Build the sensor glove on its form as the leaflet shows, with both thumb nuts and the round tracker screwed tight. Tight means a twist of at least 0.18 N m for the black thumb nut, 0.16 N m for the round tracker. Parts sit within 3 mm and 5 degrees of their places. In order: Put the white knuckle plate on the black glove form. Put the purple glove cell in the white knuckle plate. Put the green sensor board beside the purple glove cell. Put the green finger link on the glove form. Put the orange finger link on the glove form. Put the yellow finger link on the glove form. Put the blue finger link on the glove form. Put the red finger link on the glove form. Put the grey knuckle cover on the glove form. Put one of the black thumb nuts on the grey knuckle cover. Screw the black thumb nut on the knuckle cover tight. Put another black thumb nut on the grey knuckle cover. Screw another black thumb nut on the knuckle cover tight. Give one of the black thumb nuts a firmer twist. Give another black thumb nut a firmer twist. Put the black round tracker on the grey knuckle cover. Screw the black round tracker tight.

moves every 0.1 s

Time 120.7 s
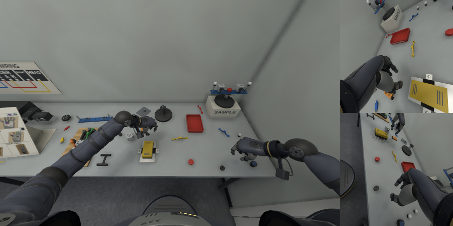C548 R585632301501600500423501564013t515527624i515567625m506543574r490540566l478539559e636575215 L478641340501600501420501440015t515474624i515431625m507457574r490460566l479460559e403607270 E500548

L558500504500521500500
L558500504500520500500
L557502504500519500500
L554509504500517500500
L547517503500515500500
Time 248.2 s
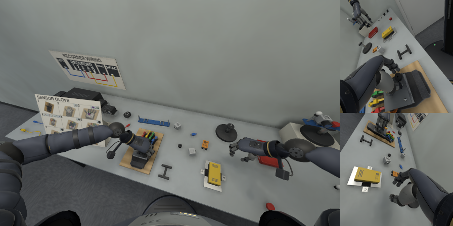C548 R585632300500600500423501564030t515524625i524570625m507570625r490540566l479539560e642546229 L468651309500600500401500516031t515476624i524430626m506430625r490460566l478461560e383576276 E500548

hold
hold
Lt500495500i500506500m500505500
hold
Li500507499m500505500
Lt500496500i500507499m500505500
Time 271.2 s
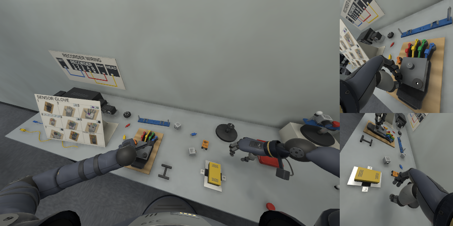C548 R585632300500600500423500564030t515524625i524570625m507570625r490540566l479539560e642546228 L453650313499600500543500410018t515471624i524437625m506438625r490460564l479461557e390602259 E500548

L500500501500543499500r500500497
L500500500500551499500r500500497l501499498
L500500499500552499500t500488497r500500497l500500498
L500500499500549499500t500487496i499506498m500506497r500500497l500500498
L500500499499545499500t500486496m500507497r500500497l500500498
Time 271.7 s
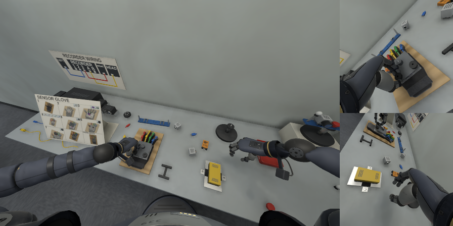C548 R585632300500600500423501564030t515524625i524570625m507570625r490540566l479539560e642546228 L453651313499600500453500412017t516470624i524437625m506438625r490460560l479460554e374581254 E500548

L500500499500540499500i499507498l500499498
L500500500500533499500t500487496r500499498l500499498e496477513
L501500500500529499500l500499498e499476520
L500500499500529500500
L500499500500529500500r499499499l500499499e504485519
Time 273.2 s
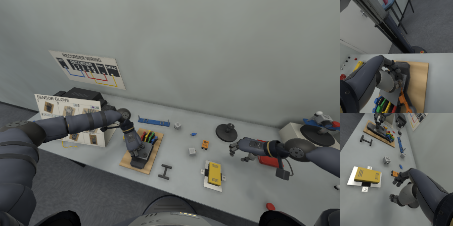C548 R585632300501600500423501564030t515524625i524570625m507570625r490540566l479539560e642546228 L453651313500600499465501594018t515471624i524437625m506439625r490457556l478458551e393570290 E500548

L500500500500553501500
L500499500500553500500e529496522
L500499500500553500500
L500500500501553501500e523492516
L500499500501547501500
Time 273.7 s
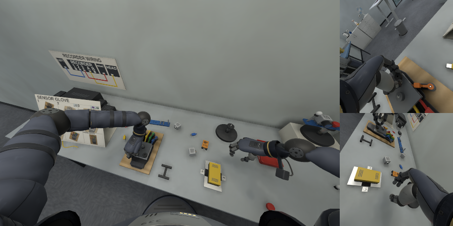C548 R585632300500600500423501564030t515524625i524570625m507570625r490540566l479539560e642546228 L453651313500600500561500579017t514471624i524437625m506439625r490457556l478458551e408569302 E500548

L500499500500527500500
L500499500500509500500
L500499500500501500500
hold
Lt500491498i499504499m500505498
Lt500497500i500501500m500502500
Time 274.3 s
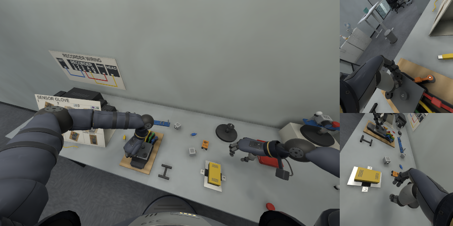C548 R585632300500600500423501564030t515524625i524570625m507570625r490540566l479539560e642546228 L453651313499600500572501569018t514471624i524437625m506438626r490457556l478458551e410568303 E500548

L499500500t500501500i500499500m500499500
Lt500502500i500498500m500498500
Lt500503500i500497500m500497500
Lt500504500i500495500m500495500
L500501500500495500500m500494500r500500503l500501501
L500501500500475500500t501502500r500502506l501502505
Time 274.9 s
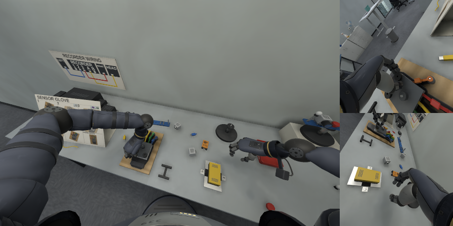C548 R585632300500600500423501564030t515524625i524570625m507570625r490540566l479539560e642546228 L453651314500600500566500575030t514476624i524431625m506431626r490457558l478459552e409568303 E500548

L500500499500456500500i500499500r500504505l500502504e484505490
L499500500500449500500i500499500r500502505l501501506
L499500500500448499500m500500499r500499503
L499500500500447499500r500499503l501501504e471503478
L499500500500447500500r500500502l500500502
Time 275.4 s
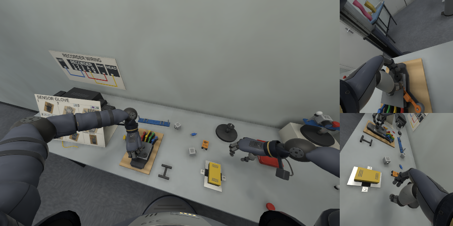C548 R585632300500600500423501564030t515524625i524570625m507570625r490540566l479539560e642546228 L453651314500600500475500597031t515477624i524430625m506430625r490459565l479461559e398571294 E500548

L500499500500447500500l500500501
L500500499501447500500r500501501e466496468
L500500499501448500500
L500499500501448499500
L500499500501447499500
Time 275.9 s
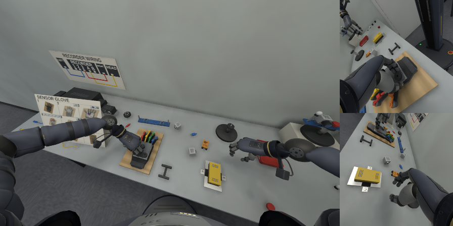C548 R585632300500600500423501564030t515524625i524570625m507570625r490540566l479539560e642546228 L453651314499600500405499530031t515477624i524430625m506430625r490460566l479461560e381569277 E500548

L500500499500449499500e478490469
L500500499500458499500
L501499500501466500500
L501500499501470500500
L501500499500470499500e494509481
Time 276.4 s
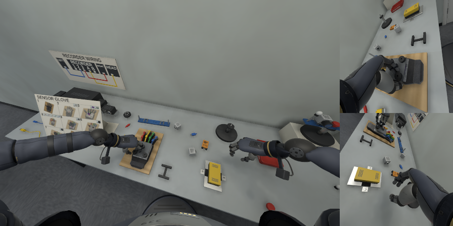C548 R585632300500600500423501564030t515524625i524570625m507570625r490540566l479539560e642546228 L452651313499600499409499460031t515477624i524430625m506431625r490460566l479461560e373565266 E500548

L501500499500470499500e495518477
L500500499501470500500m500499501e498522478
L500500500500469501500e501525480
L500500501500465501500
L500500501501461500500
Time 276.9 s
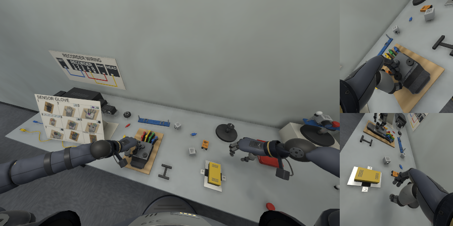C548 R585632300500600500423501564030t515524625i524570625m507570625r490540566l479539560e642546228 L453651313500600499449499414031t515477624i524430625m506430626r490460566l479461560e373577255 E500548

L500499501501456500500
L500500501500451501500
L500500501500448501500
L501500501500447501500e538546513
L501500500500459501500
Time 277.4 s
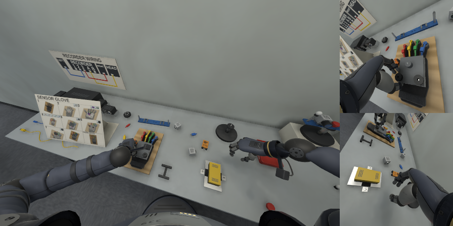C548 R585632300500600500423501564030t515524625i524570625m507570625r490540566l479539560e642546228 L453651314501600500539500408031t515477624i524430625m506430626r490460566l479461560e386599256 E500548

L501501499500481502500
hold
hold
hold
Lt500495500i500505500m500506500
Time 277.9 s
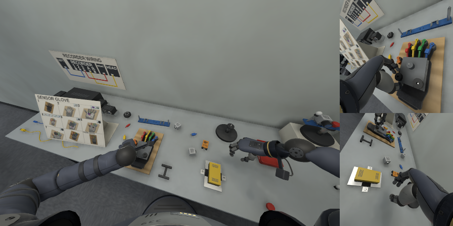C548 R585632300500600500423501564030t515524625i524570625m507570625r490540566l479539560e642546228 L453651314500600500547500412031t515476624i524430625m506430626r490460566l479461560e391603257 E500548

hold
Lt500495500i500505500m500506500
Lt500496500i500505500m500506500
Lt500501500i500505500m500506500
Lt500499500i500501500m500502499
Lt500493498i499502499m500503498r500500499l500500499
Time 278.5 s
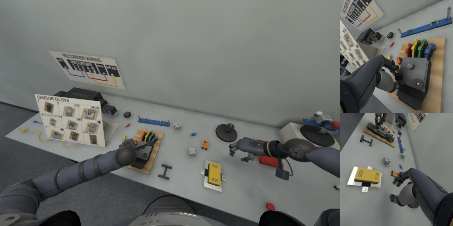C548 R585632300500600500423501564030t515524625i524570625m507570625r490540566l479539560e642546228 L453651314500600500547500412020t515473625i524437626m506438626r490460566l479461560e391603257 E500548

L500500499499504500500t501487496i499504498m500505497r500500497l500500497
L500500500500523500500t501484496i499506498m500507497
L500500500500542499500t501486496r500500497l501499497
L500499500500551499500r500500497l501499498
L500499500500552499500m499507497r500500497l501499498
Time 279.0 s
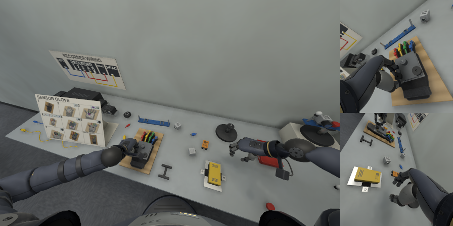C548 R585632301500600500423501564030t515524625i524570625m507570625r490540566l479539560e642546229 L453651314499600499485499401017t516470624i524437625m506438625r490460561l479460555e380590254 E500548

L500500499500548499500i499506498r500500497l500500498
L500500499500544499500e486466505
L500499499499539499500t499487496r500499497l500500498
L500499499500535499500e496475515
L500500499500532499500e499474521
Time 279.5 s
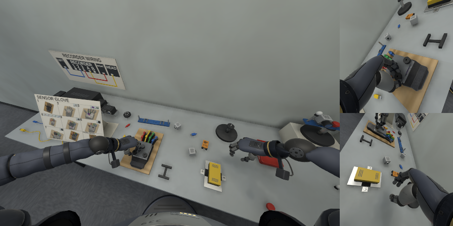C548 R585632300500600500423501564030t515524625i524570625m507570625r490540566l479539560e642546228 L453651313500600500421499439017t515470624i524437625m505438625r490459558l479460553e372573257 E500548

L500499500500531499500r499499499l500499498e502475524
L500499500500530500500
L500499500500529500500
L500499500499529500500i498507498r500499499
L500500500499534500500e510502519
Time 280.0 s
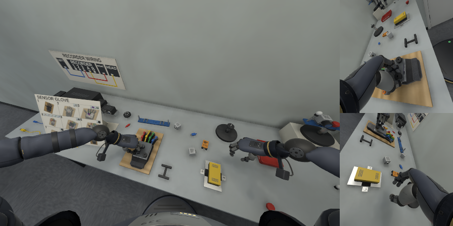C548 R585632300500600500423501564030t515524625i524570625m507570625r490540566l479539560e642546228 L453651313499600499400499491017t516469624i524437625m505438625r490458556l478459551e375567268 E500548

L500499500500544499500
L500499500500551499500
L500500500500553500500e526507534
L500499500500553500500
L500499500500553500500
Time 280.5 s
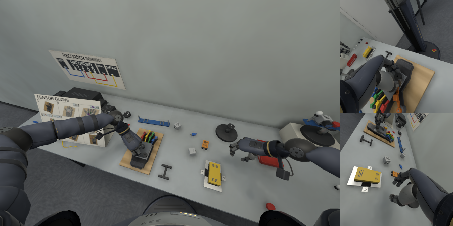C548 R585632300500600500423501564030t515524625i524570625m507570625r490540566l479539560e642546228 L453651313501600500436501577017t515470624i523437625m505438625r490458556l478459551e387570284 E500548

L500499500500553501500e533501532
L500499499500552501500
L500499499500552501500e531497525
L500499500500553501500
L500499500500553500500e525494518
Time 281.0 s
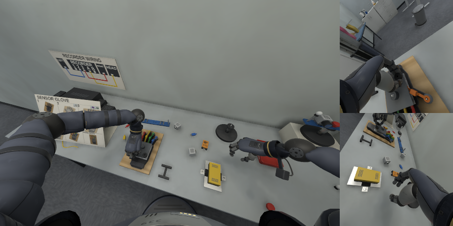C548 R585632300500600500423501564030t515524625i524570625m507570625r490540566l479539560e642546228 L453651313500600500532500595017t515470624i523438625m505438625r490458556l478459551e403570299 E500548

L500499500500552500500
L500499500500542501500
L500499500500521501500
L499499500500505500500
hold
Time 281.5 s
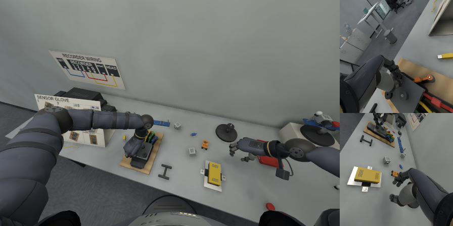C548 R585632300500600500423501564030t515524625i524570625m507570625r490540566l479539560e642546228 L453651314500600499573501569017t515470624i523438625m505438625r490458556l478459551e410568303 E500548

hold
Lt500493498i500503499m500504498
Lt500499500i500501500m500501500
Lt500501500i500499500m500499500
Lt500502500i500497500m500497500
L500500500t500503500i500496500m500496500
L500500500500496500500t500504500i500495500m500494500r500501502l500501501
L500501499500477500500m501495500r500501504l500501503e493501496
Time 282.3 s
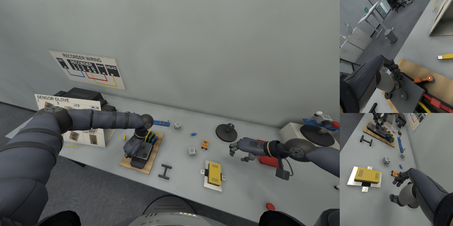C548 R585632300500600500423501564030t515524625i524570625m507570625r490540566l479539560e642546228 L453651314500600500571501571026t515474624i524433625m505433626r490458556l478459551e410568303 E500548

L500501499500458500500l501502506
L500500500500450500500i500499500r500501506
L499500500500448500500i500499500l500500503e475506482
L499500500500448499500r500500504l500500503
L500500500500448499500r500500502l500500502e470502476
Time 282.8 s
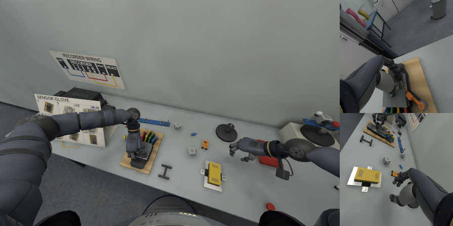C548 R585632300500600500423501564030t515524625i524570625m507570625r490540566l479539560e642546228 L453651313500600499488500599031t515476624i524431625m506430626r490460564l478461557e399571295 E500548

L500500499500448500500r500500502
L500500499501448500500l501500501e467497469
L500500500501448500500
L500499500500448499500
L499500499500448499500e472491465
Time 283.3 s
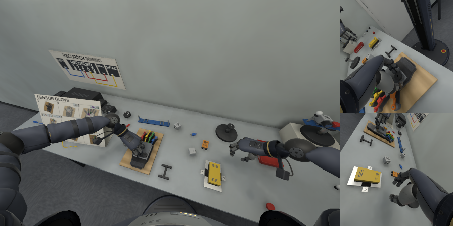C548 R585632300500600500423501564030t515524625i524570625m507570625r490540566l479539560e642546228 L453651314499600499410500544031t515476624i524430625m506430626r490460566l479461559e382570278 E500548

L500500499501449500500
L500499499501457500500
L501499499501466499500
L501500499501470500500
L501500499500471500500e494503485
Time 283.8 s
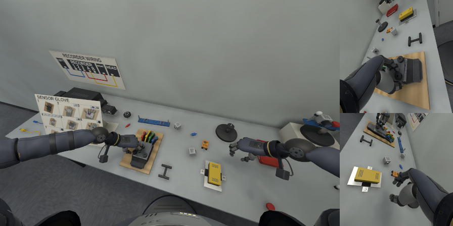C548 R585632300500600500423501564030t515524625i524570625m507570625r490540566l479539560e642546228 L452651314499600499405499468031t515476624i524430625m506430626r490460566l479461559e374565266 E500548

L501500499500471499500e494512480
L500500500500470500500e496520478
L500500500500469500500e499524478
L500500501501466500500e503527480
L500500501501462501500
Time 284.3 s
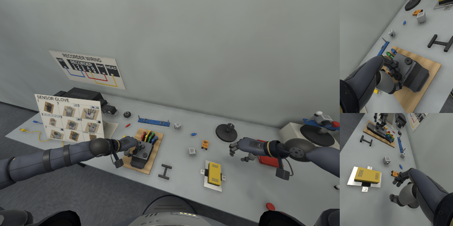C548 R585632300500600500423501564030t515524625i524570625m507570625r490540566l479539560e642546228 L453651313500600499439499421031t515476624i524430625m506430626r490460566l479461559e373576255 E500548

L500500501501457501500
L500499501501452501500
L501500501500449500500e527542507
L501500500500448500500
L501500499500458501500
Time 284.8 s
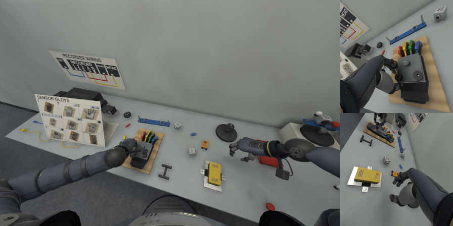C548 R585632300500600500423501564030t515524625i524570625m507570625r490540566l479539560e642546228 L453651314501600500525500403031t515476624i524430625m506430626r490460566l479461559e384597255 E500548

L501501499499478502500
L500501500
hold
hold
hold
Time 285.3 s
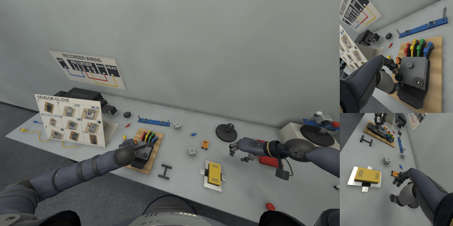C548 R585632300500600500423501564030t515524625i524570625m507570625r490540566l479539560e642546228 L453651314500600499543499410031t515476624i524430625m506430626r490460566l479461559e390602257 E500548

hold
L501500500
hold
hold
Lt500497500i500503500m500504499
Lt500496500i500504500m500506499
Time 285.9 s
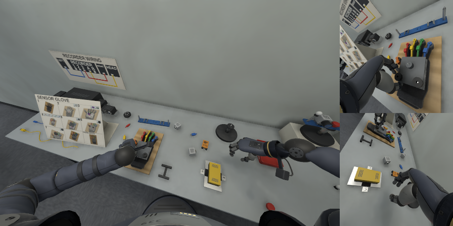C548 R585632300500600500423501564030t515524625i524570625m507570625r490540566l479539560e642546228 L453651314500600499543499410028t515475624i524432625m506432625r490460566l479461559e390602257 E500548

Lt500496500i500504500m500505500
Lt500496500i500504500m500504500
Lt500501500i500504500m500504500
Li500504500m500505500
Li500505500m500499500
L500501500500504500500t501497500i500501500m500501500
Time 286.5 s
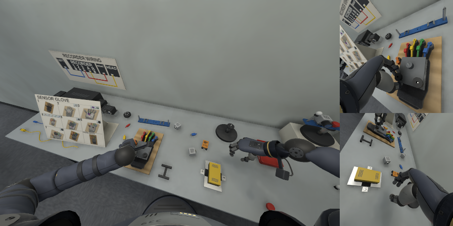C548 R585632300500600500423501564030t515524625i524570625m507570625r490540566l479539560e642546228 L453651314500600499543499410021t515474624i524438626m506438626r490460566l479461559e390602257 E500548

L500501499500523500500t501491498i499502499m500503498r500500498l500500499
L500500499500542500500t501489498i499503498m500505498r500500497l500500497e466462493
L500499499500551499500i499505498
L500499500500552499500t500490497i499506498m500505498r500500497l501500497
L500500499500547499500t500489497i499507498m500506498r500500497
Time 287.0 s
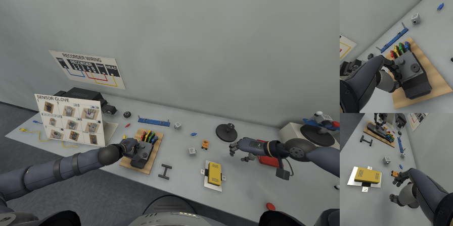C548 R585632300500600500423501564030t515524625i524570625m507570625r490540566l479539560e642546228 L453651314499600499472499404019t516471624i524437625m506438625r490460563l479461556e376584254 E500548

L500499499500543499500t499488497l501499498
L500499499500539499500r500500497l500500498
L500499500500535499500l500500498e496474516
L500499500500532499500i499507498r500499497l500500498e500473523
L499499500500530499500e502476523
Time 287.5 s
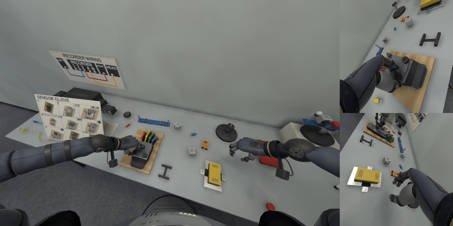C548 R585632300500600500423501564030t515524625i524570625m507570625r490540566l479539560e642546228 L453651313499600500416499446018t515471624i524438625m506438625r490460559l479460553e373570261 E500548

L499499500500530500500
L500500500500530500500r499499499l500499499
L500500500500530500500e508500516
L500499500500535500500
L500499500500544500500r500499499l500499499e517505527
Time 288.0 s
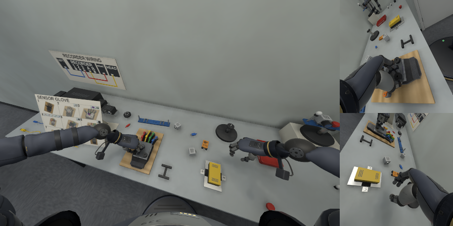C548 R585632301500600500423501564030t515524625i524570625m507570625r490540566l479539560e642546228 L453651314499600501400499503018t515471624i524437625m507438625r490459557l478459552e377567271 E500548

L500500500499550500500
L500499500499552500500
L500499500500553500500e529504534
L500500500500553500500
L500499500500553501500
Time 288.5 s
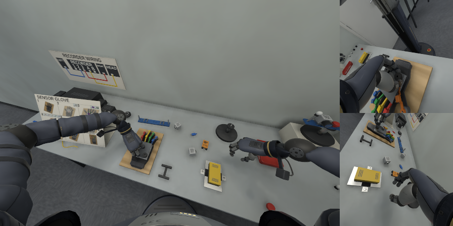C548 R585632300501600500423501564030t515524625i524570625m507570625r490540566l479539560e642546228 L453651313501600501447500585018t515471624i524437625m507438625r490458556l478458551e391570288 E500548

L500499500500552501500e532499528
L500500500500552501500
L500499500500553501500
L500499500501553501500e526492519
L500499500501552501500
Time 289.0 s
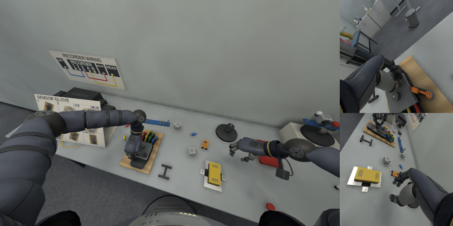C548 R585632300500600500423501564030t515524625i524570625m507570625r490540566l479539560e642546228 L453651313502600500543499590018t515471624i524437625m507438625r490458556l478458551e406568301 E500548

L500499500500540501500
L500499500500519501500
hold
hold
hold
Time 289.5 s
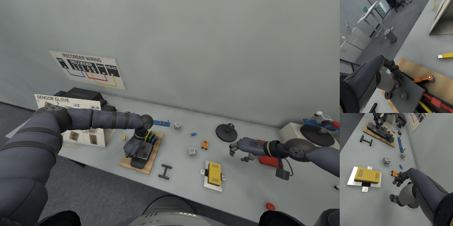C548 R585632300500600500423501564030t515524625i524570625m507570625r490540566l479539560e642546228 L453651313501600500572500569018t515471624i524438625m506438625r490458556l478458551e410567303 E500548

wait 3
L499498500
hold
hold
Lt499491498i499505499m499505498r500499500
Lt500497499i500502499m500502499
Lt500501500i500499500m500499500r500501500
Lt500502500i500498500m501498500r500501500
Lt500503500i500496500m500496500
